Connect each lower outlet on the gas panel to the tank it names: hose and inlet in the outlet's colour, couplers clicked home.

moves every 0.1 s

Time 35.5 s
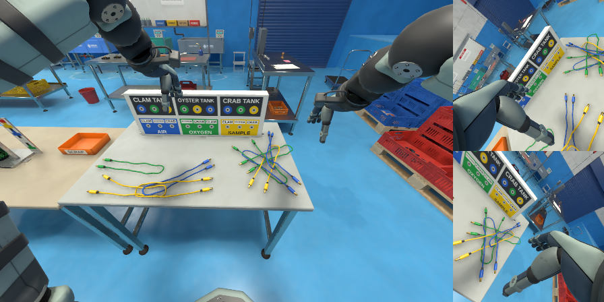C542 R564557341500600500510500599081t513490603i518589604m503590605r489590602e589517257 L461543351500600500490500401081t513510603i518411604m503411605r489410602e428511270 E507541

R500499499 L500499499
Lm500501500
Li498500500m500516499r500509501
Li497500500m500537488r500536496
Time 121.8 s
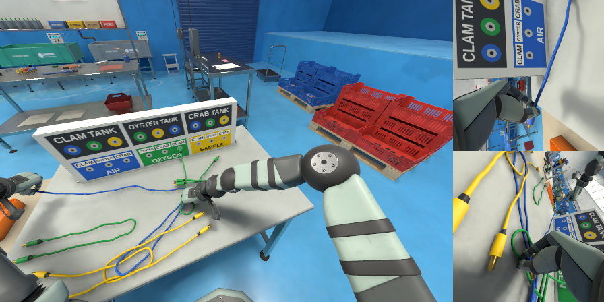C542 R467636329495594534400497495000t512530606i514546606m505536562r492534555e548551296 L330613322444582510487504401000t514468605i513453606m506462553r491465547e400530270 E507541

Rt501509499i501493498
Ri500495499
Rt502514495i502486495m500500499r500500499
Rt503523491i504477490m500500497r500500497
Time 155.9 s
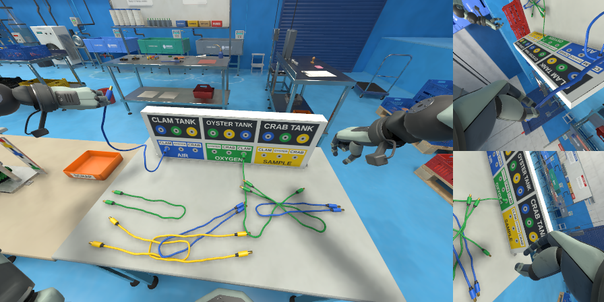C542 R580571327520598507467500594010t513523605i513556605m505537563r492534555e610529243 L403552364499539592400503498000t511469606i515454606m506462553r491464547e408520266 E507541

L516549510496507499500e490519520
L518547509496506499500e495518521
L519545509496506499500e496518520
L521544509496505499500e496518518
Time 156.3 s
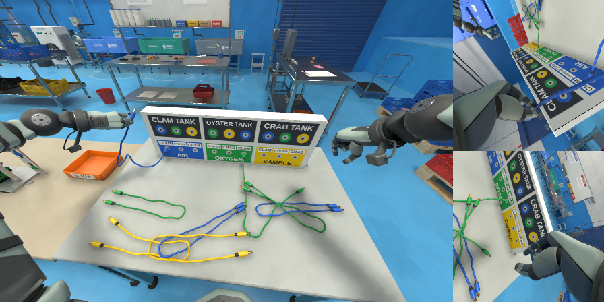C542 R580571327520598507467500594010t513523605i513556605m505537563r492534555e610529243 L410572368508545589400505507000t511469606i515454606m506462553r491464547e404528274 E507541

L520543508496504499500e498518519
L519542507496504499500
L517538508497504499500
L514534508498503499500
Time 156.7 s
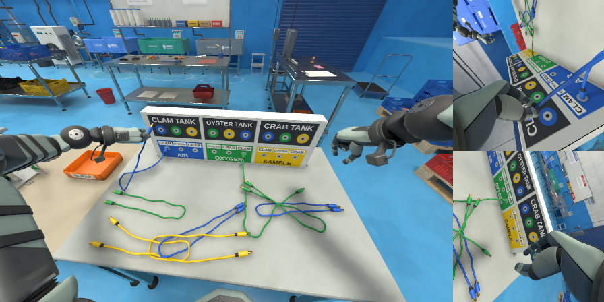C542 R580571327520598507467500594010t513523605i513556605m505537563r492534555e610529243 L418590372514549586401507512000t511469606i515454606m506462553r491464547e404536282 E507541

L510528507
L506520505499501500500
L503513503
L501508501
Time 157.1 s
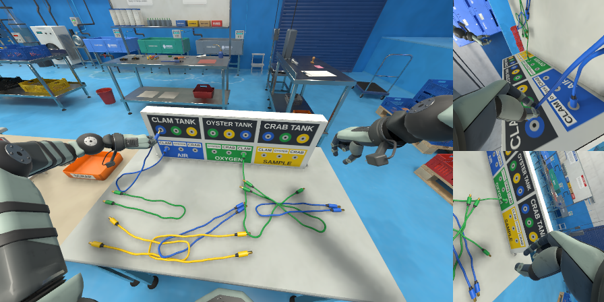C542 R580571327520598507467500594010t513523605i513556605m505537563r492534555e610529243 L420599375515550585401507513000t511469606i515454606m506462553r491464547e404542287 E507541

L501504500
L501500500
hold
hold
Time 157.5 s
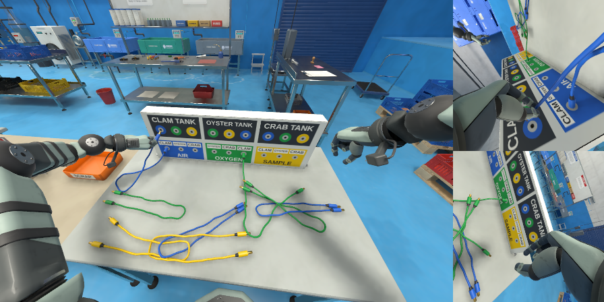C542 R580570327520598507467500594010t513523605i513556605m505537563r492534555e610529243 L420599375515550585401507513000t511469606i515454606m506462553r491464547e404543287 E507541

hold
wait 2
L502499498
hold
hold
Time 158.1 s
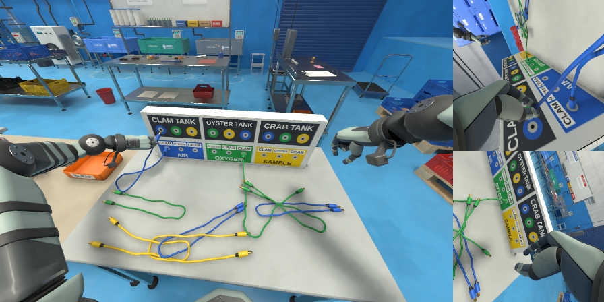C542 R580571327520598507467500594010t513523605i513556605m505537563r492534555e610529243 L421599375515550585401507513000t511469606i515454606m506462553r491464547e405542287 E507541

hold
L499499501
L498500504
L497501507
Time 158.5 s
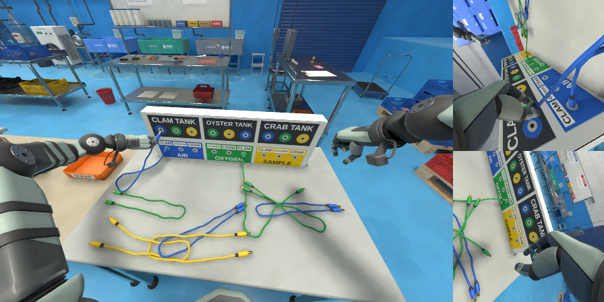C542 R580571327520598507467500594010t513523605i513556605m505537563r492534555e610529243 L420600376515550585401507513000t510469606i515454606m506462553r491464547e404544288 E507541

L496502508
L497501507
L498500504
hold
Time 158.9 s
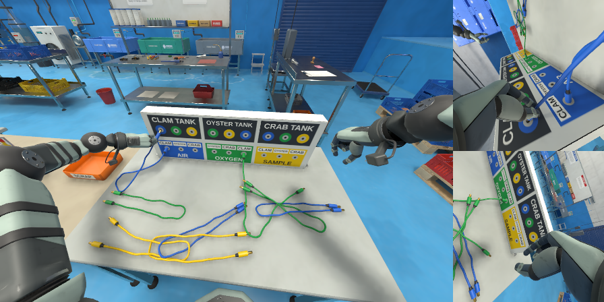C542 R580571327520598507467500594010t513523605i513556605m505537563r492534555e610529243 L419600379515550585401507513000t510469606i515454606m506462553r491464547e403548289 E507541

hold
hold
L501499500
L501499502
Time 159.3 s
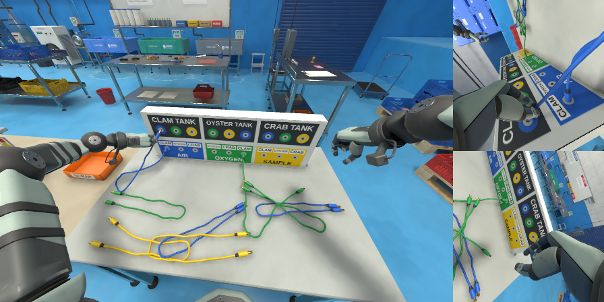C542 R580570327520598507467500594010t513523605i513556605m505537563r492534555e610529243 L419600380515550585401507513000t510469606i515454606m506462553r491464547e403548290 E507541

L501499503
L501499503
L501497503499500500500
L502495502497499500500t503482494i502516494
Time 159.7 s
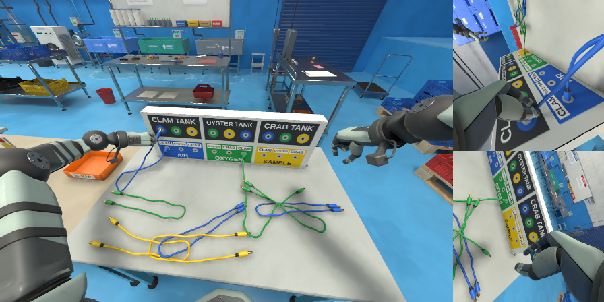C542 R580570327520598507467500594010t513523605i513556605m505537563r492534555e611529243 L419600381515552584401507513000t511469606i515454606m506462553r491464547e404549291 E507541

L504492502495499500500t503479493i502518493
L506490501494499501500t504477491i503521491
L506488500494499501500t504475490i503523490
L507488501494499501500t504472488i504525488
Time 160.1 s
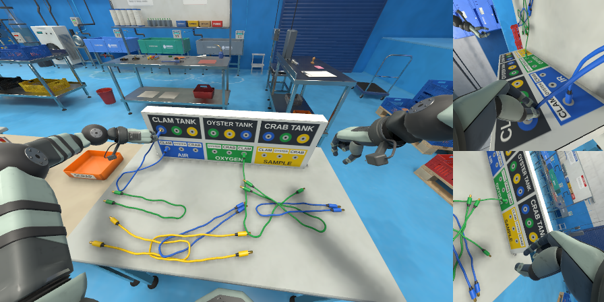C542 R580570327520598507467500594010t513523605i513556605m505537563r492534555e611529243 L420598381513560579401508510000t511470606i515455606m506462553r491464547e405547291 E507541

L508488501494499501500t505470487i505526487
L508488501494499501500
L508488502494499501500
L507489503494499501500
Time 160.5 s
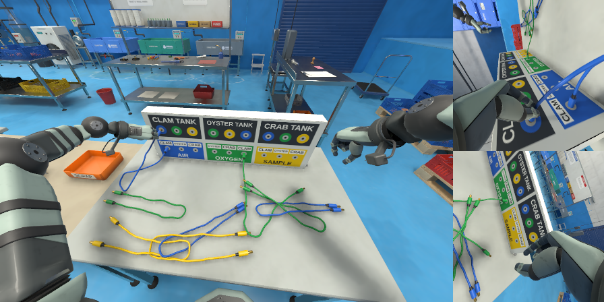C541 R580570327520598507467500594010t513523605i513556605m505537563r492534555e611529244 L421596380511568572401507508000t510469606i514455606m506462553r491464547e407544291 E507541

L507490503495499500500
L505493503497499500500
hold
L502497501500500500500
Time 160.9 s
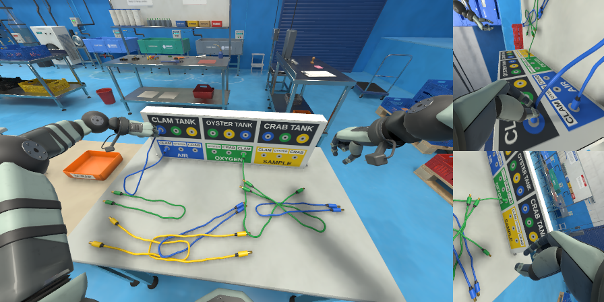C542 R580571327520598507467500594010t513523605i513556605m505537563r492534555e610529243 L422594380510572569400508506000t510469606i514454606m506462553r491464547e408543291 E507541

hold
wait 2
L502499501t506467484i506530483
L502499502t508459476i509538475
L502499503t508458474i509539473
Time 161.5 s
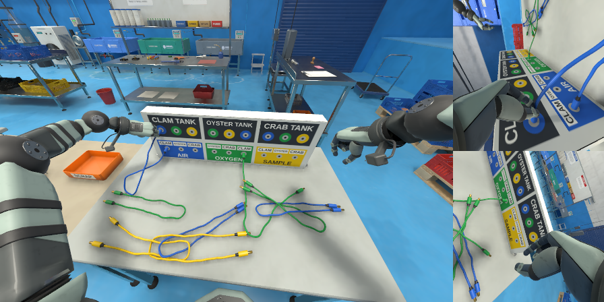C542 R580570327520598507467500594010t513523605i513556605m505537563r492534555e610529243 L422594381510572569400508506000t511469606i514454606m506462553r491464547e408543291 E507541

L503498504501501500500t508458474
L503498506
L504499508
L504500511i509540472
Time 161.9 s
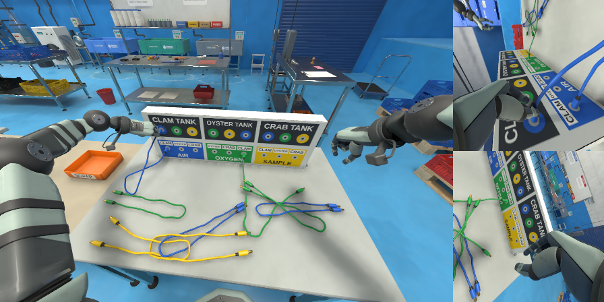C541 R580570327520598507467500594010t513523605i513556605m505537563r492534555e611529244 L422594382510572569401508507000t511468606i514454606m506462553r491464547e408545293 E507541

L505499513
L504501513
L504501513
hold
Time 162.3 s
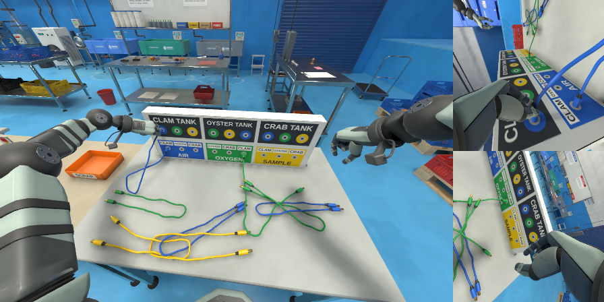C541 R580570328520598507467500594010t513523605i513556605m505537563r492534555e610529245 L423594385510572568401508507000t511468606i514454606m506462553r491464547e408549296 E507541

hold
hold
L503501505t507462478i507536476m500500501
L502500499t504479490i503520490m500501504r500501503
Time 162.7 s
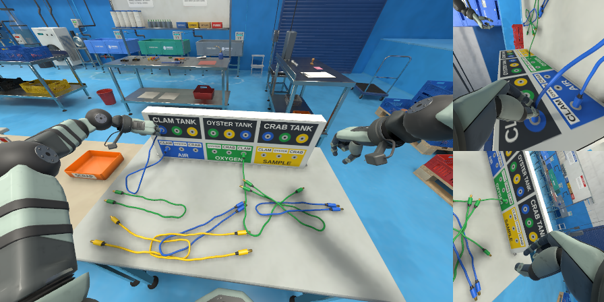C541 R580570327520598507467500594010t513523605i513556605m505537563r492534555e610529245 L422593384510572569401508507000t511468606i514454606m506462553r491464547e408548294 E507541

L502500500t502500498i499498498m500502507r500500506
Lt502508499i498490499m500500505r500500506
L502499500t502509499i498489499m500500505r500501505
Lt501508499i499490500m500500502
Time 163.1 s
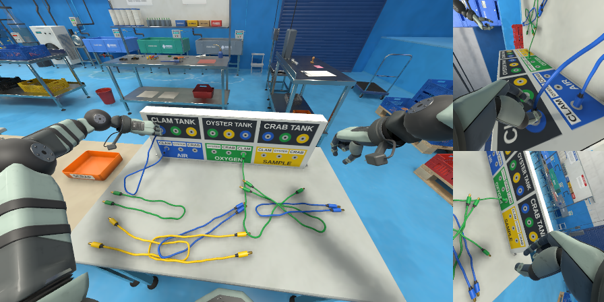C542 R580571327520598507467500594010t513523605i513556605m505537563r492534555e610529243 L423594382510572569401508507009t513476604i513445605m506463560r491465554e408546292 E507541

L501495497t500504500i500497500m500500502r500501502
L500492497501499500500t500500501m500500502
L499487496500496500500t500499500
L498482494499493500500
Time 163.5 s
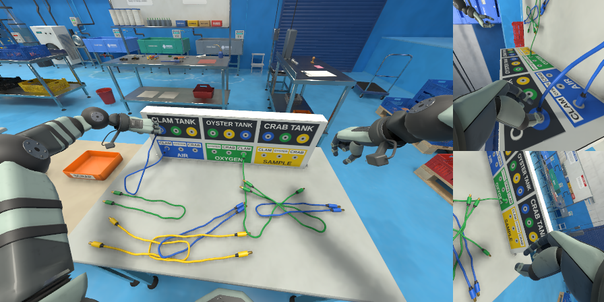C542 R580570326520598507467500594010t513523605i513556605m505537563r492534555e610529242 L422590382508571569400508503012t513478604i513444605m506464562r491466555e409542291 E507541

L494478488499489500500t500499500
L489479481498485501500
L482483473498481501500
L477489466497478500500
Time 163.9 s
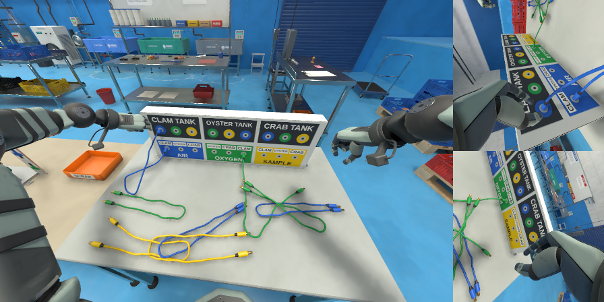C542 R580571326520598507467500594010t513523605i513556605m505537563r492534555e610529243 L416582373491573567402507479011t513477605i513444605m506463563r491466555e414526281 E507541

L472497460497477500500
L470503458497477500500
L469508458496476499500
L470512459496476499500e524484488
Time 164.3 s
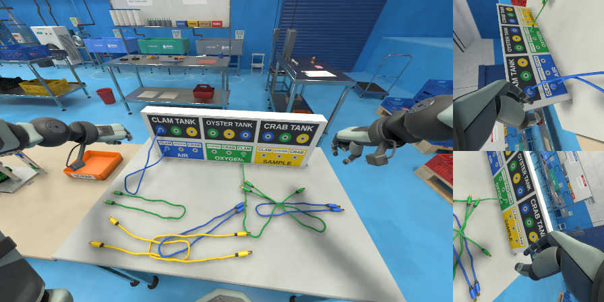C542 R580570327520598507467500594010t513523605i513556605m505537563r492534555e610529243 L403584356470576557415506447011t513477605i513444605m506463563r491466555e421513268 E507541

L471516461497476499500e532490504
L474520465497477498500e532497515
L479525471497478498500e525503519
L482530477498478498500e517506517
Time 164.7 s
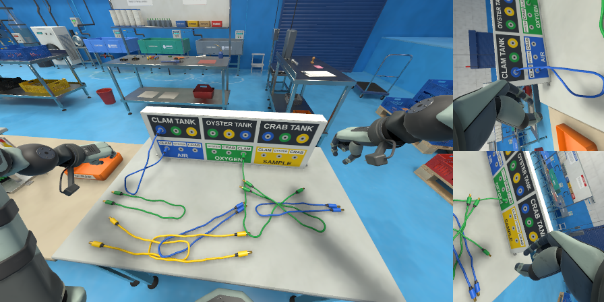C542 R580571327520598507467500594010t513523605i513556605m505537563r492534555e610529243 L392594341455579541438505422011t513477605i513444605m506463563r491466555e433511272 E507541

L487533484498479498500
L492536490498481498500
L497539496498482499500
L500540499498482499500
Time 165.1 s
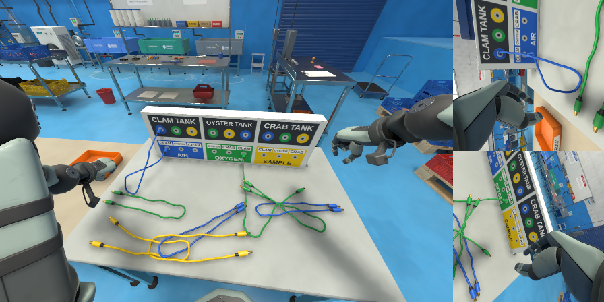C542 R580570327520598507467500594010t513523605i513556605m505537563r492534555e610529243 L389610337447581525463504407011t513477605i513444605m506463563r491466555e437515280 E507541

L501537501499484499500e509518525
L501534501499487499500
L500528500499490499500
L499522499499493499500
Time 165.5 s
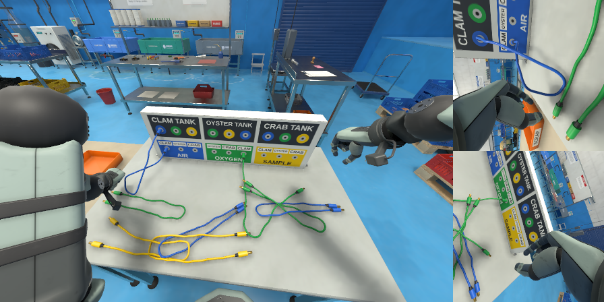C542 R580571327520598507467500594010t513523605i513556605m505537563r492534555e610529243 L389624337445583514480503402011t513477605i513444605m506463563r491466555e440523290 E507541

L499513499
L500507499500499500500
L500503499
hold
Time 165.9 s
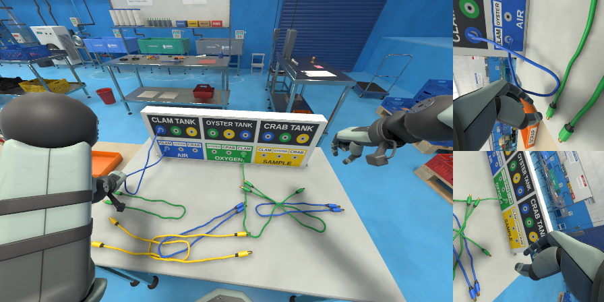C542 R580571327520598507467500594010t513523605i513556605m505537563r492534555e610529243 L389627337445583513482503402011t513477605i513444605m506463563r491466555e440526293 E507541

hold
L500502498
L500505497
L501511496
L501515495
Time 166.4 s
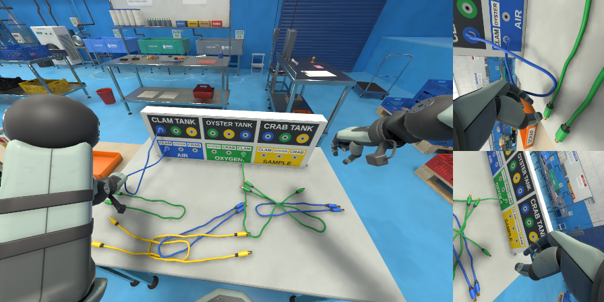C542 R580571327520598507467500594010t513523605i513556605m505537563r492534555e610529243 L389629336445583513482503402011t513477605i513444605m506463563r491466555e439528294 E507541

L501516496501501501500
L500515497
L500513498
L500510499
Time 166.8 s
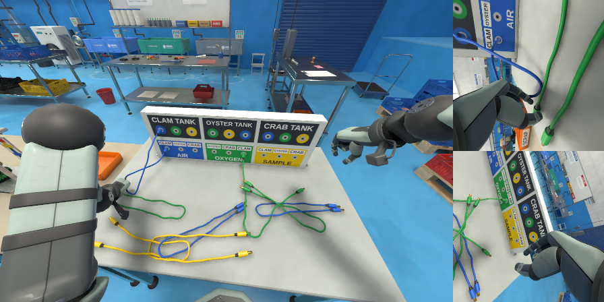C542 R580571327520598507467500594010t513523605i513556605m505537563r492534555e610529243 L389636335444582514481503402011t513477605i513444605m506463563r491466555e437532297 E507541

L500506499
hold
L499500499
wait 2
L500500499
hold
L500501499
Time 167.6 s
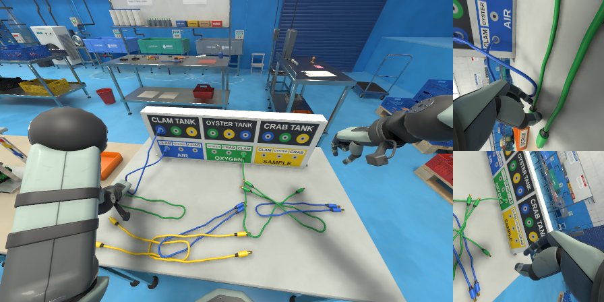C542 R580571327520598507467500594010t513523605i513556605m505537563r492534555e610529243 L389638335444582514481504402011t513477605i513444605m506463563r491466555e436534298 E507541

L500502499
L500499499
L499499499
hold
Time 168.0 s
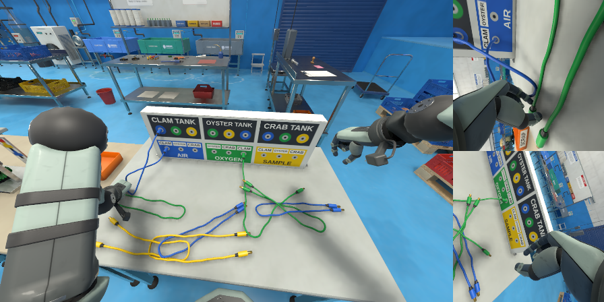C542 R580571327520598507467500594010t513523605i513556605m505537563r492534555e610529243 L389638335444582514481503402011t513477605i513444605m506463563r491466555e437534298 E507541

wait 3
L500499500
L500499501t500498500
Lt500495500i500503500
Lt500495500
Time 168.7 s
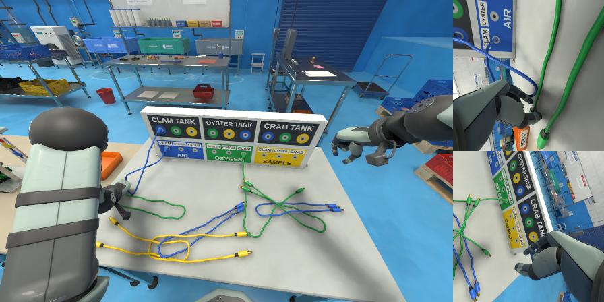C542 R580571327520598507467500594010t513523605i513556605m505537563r492534555e610529243 L389638336444582514481504402009t513475605i513444605m506463563r491466555e437534298 E507541

L500499499t500495500i500503500
Lt500495500i500504500
Lt500495500
Lt500495500i501504500
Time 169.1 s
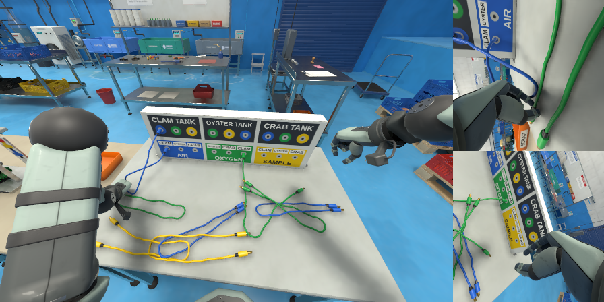C542 R580571327520598507467500594010t513523605i513556605m505537563r492534555e610529243 L389637336444582514481504402000t513469605i513449605m506463563r491466555e437534298 E507541

Lt500495500i501504500
Lt500498499i500501500
Lt501490496i501509497m500500499r500500499
Lt502482492i503518493m500500497r500500497
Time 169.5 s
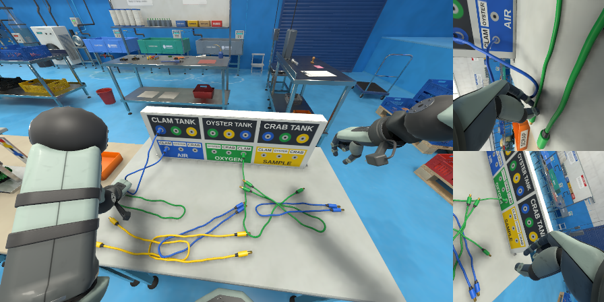C542 R580571327520598507467500594010t513523605i513556605m505537563r492534555e610529243 L389637336444582514481504402000t513467605i513450605m506463562r491466555e437534298 E507541

Lt502477490i504522490
Lm500500497
Lm500500497r500500498
Lr500500498
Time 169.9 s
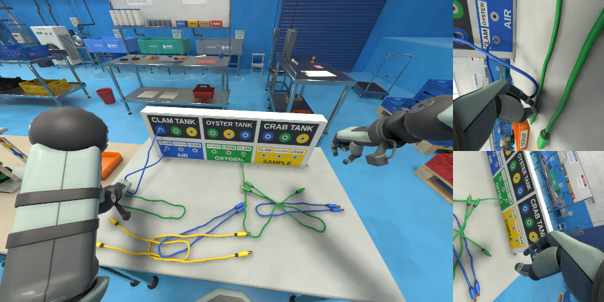C542 R580571327520598507467500594010t513523605i513556605m505537563r492534555e610529243 L389637336444582514481504402000t513466604i513450605m506463558r492466552e437534298 E507541

Lm500500497r500500498
Lr500500498
hold
Lm500500498r500499498
hold
L499500500
Lm500499498r500499498
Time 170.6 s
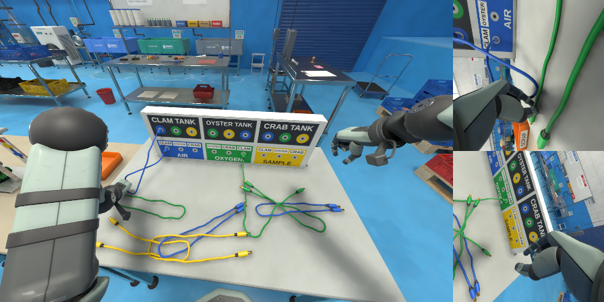C542 R580571327520598507467500594010t513523605i513556605m505537563r492534555e610529243 L389637336444582514481504402000t513466604i513450605m506463554r491465548e437534298 E507541

hold
hold
Lt502481492i503519492r500500501
Lt501492496i502510496m500501504r500501504
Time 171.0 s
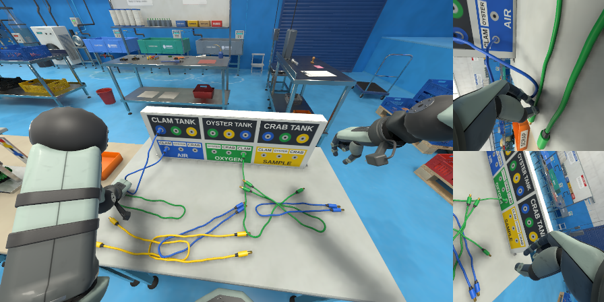C542 R580571327520598507467500594010t513523605i513556605m505537563r492534555e610529243 L389637336444582514481504402000t514466604i516450606m506462553r491464547e437534298 E507541

Lt499505499i499499499m499500505r500501504
Lt498510500i497495500m499502507r500502506
Lt499510500i498494500m500501506r500501506
Li498495500
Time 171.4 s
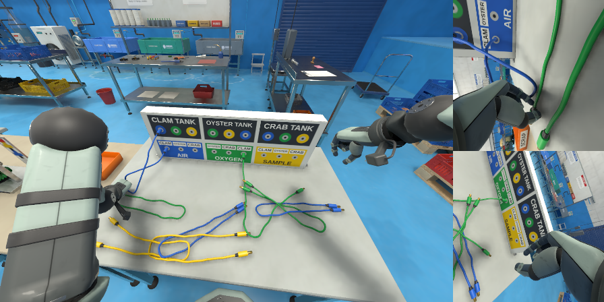C542 R580571327520598507467500594010t513523605i513556605m505537563r492534555e610529243 L389638336444582514481504402008t513475604i513446605m505464561r492466555e437534298 E507541

Lt500503500i499499500r500500502
hold
L499500499t500499500
L497502499
L497502499t500497500i500503500
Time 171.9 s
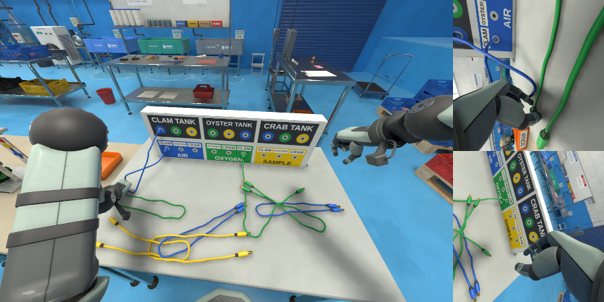C542 R580571327520598507467500594010t513523605i513556605m505537563r492534555e610529243 L389638336444582514481504402009t512476604i513445605m506464562r492466556e436534298 E507541

L498501499t500496500i500505500
Li501505500
Lt501497500i501505500
Lt501497500i500505500
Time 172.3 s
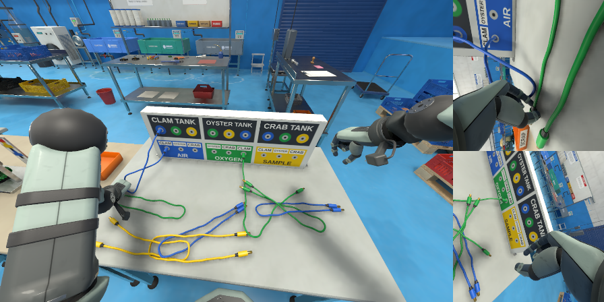C542 R580571327520598507467500594010t513523605i513556605m505537563r492534555e610529243 L388638336444582514481504402003t511473604i513450606m506464562r492466556e436535298 E507541

Lt501497500i500506500
Lt501496500i501507499
Lt501500500i501504499
Lt502492498i502511496m500500499r500500499
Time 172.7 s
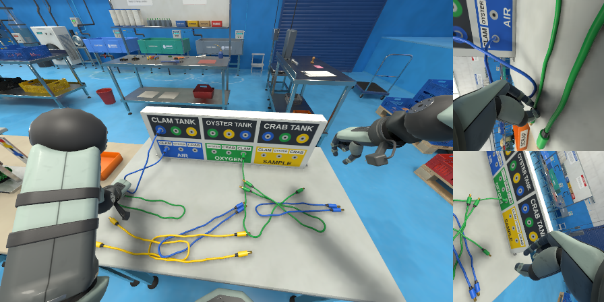C542 R580571327520598507467500594010t513523605i513556605m505537563r492534555e610529243 L388638336444582514481504402000t512471604i513453606m506464562r492466556e436534298 E507541

Lt502484494i503518492m500500498r500500497
Lt503479491i504521489m500500497
Li504522489m500500497
Li502522489m500500497r500500498
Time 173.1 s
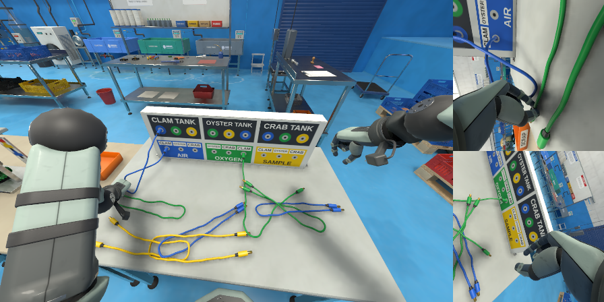C542 R580571327520598507467500594010t513523605i513556605m505537563r492534555e610529243 L388638336444582514481504402000t512470604i514454605m506464559r492466553e436534298 E507541

Lm500500497r500500498
Lt504482493i504520491r500500498
Lt504480492i504522490m500500497r500500498
Lr500500498
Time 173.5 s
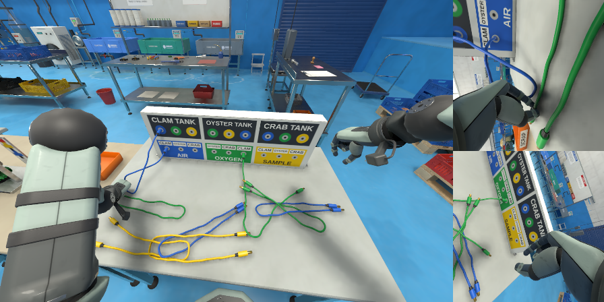C542 R580571327520598507467500594010t513523605i513556605m505537563r492534555e610529243 L388638336444582514481504402000t511470604i514455606m506464556r492466551e436534298 E507541

L502501498t504478491i505523489m500500498r500499498
L507500497i505523488m500499498r500499498
L514499496
L520498495r500499499
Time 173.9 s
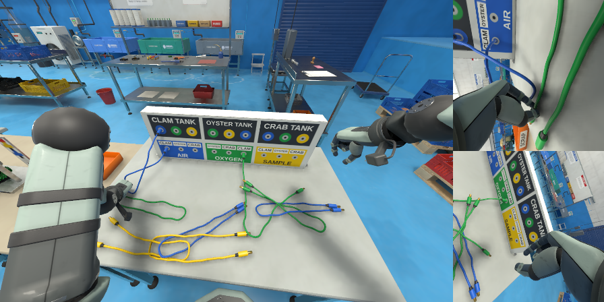C542 R580571327520598507467500594010t513523605i513556605m505537563r492534555e610529243 L391638335444582514481504402000t511470604i514455606m506463553r492465548e438534298 E507541

L521497495t504480493i504520491m500499499r500499499
L516497496t503487496i503514495r500499499
L510498497t502489497i502511496r500499499
Li500513495
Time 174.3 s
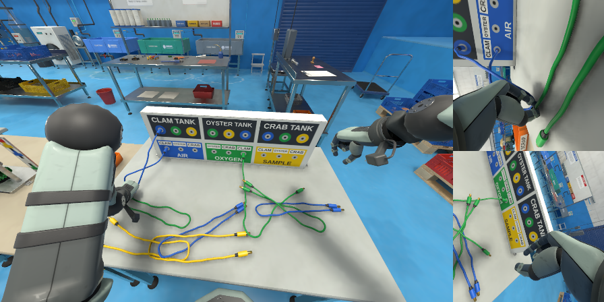C542 R580571327520598507467500594010t513523605i513556605m505537563r492534555e610529243 L398637334444582514481504402000t512470604i518455606m506462552r492464547e444532298 E507541

Lt502488497
hold
hold
L500496499
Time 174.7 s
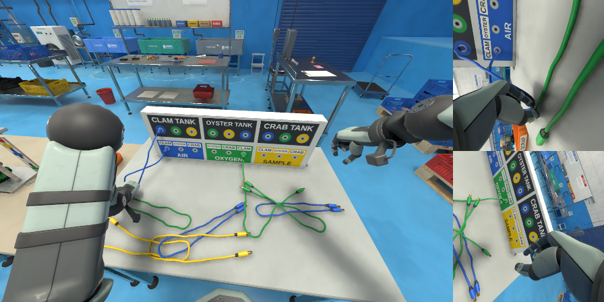C542 R580571327520598507467500594010t513523605i513556605m505537563r492534555e610529243 L399637334445582514481504402000t510471605i514455606m506462552r491464547e445532298 E507541

L500492499
L500484499500502500500
L500475499500505500500
L499463498500508500500
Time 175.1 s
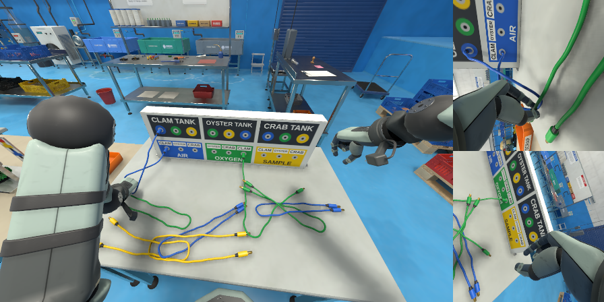C542 R580571327520598507467500594010t513523605i513556605m505537563r492534555e610529243 L399631334445582515478503403000t510471605i514455606m506462552r491464547e444527293 E507541

L499454497501511500500
L500448497501514500500
L502445499501516500500
L507448502501516500500e503477464
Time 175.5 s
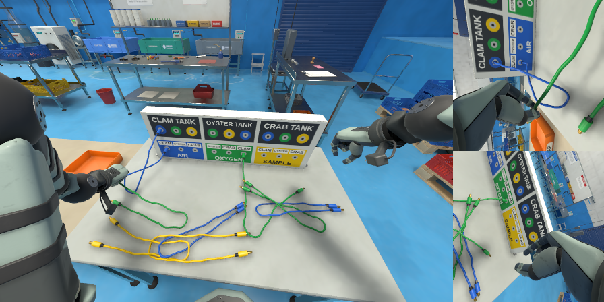C542 R580571327520598507467500594010t513523605i513556605m505537563r492534555e610529243 L399609334449582527459504409000t510471605i514455606m506462552r491464547e440512277 E507541

L514454506501516500500t503487496e516487479
L524462510500516500500e526495493
L532469514501516501500e528499498
L540477516501515500500e525500498
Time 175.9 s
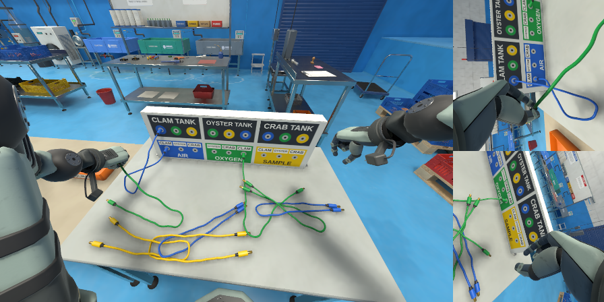C542 R580571327520598507467500594010t513523605i513556605m505537563r492534555e610529243 L409593339456581539439505421000t510471605i514455606m506462552r491464547e450509271 E507541

L546482516501515500500
L548485516501516500500
L550488516501516500500
L551491516501516500500
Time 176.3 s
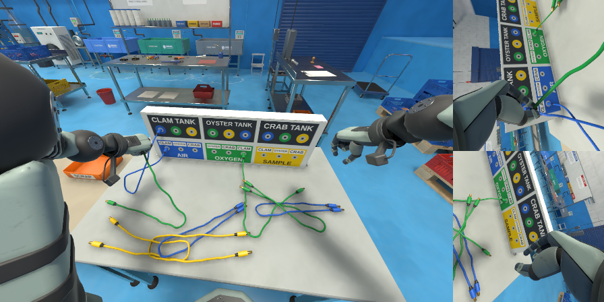C542 R580571327520598507467500594010t513523605i513556605m505537563r492534555e610529243 L430586347466581548423505437000t510471605i514455606m506462552r491464547e458509269 E507541

L552496515501517500500
L551503514501517499500e506505507
L549509514501516499500e505507512
L547516514501516499500
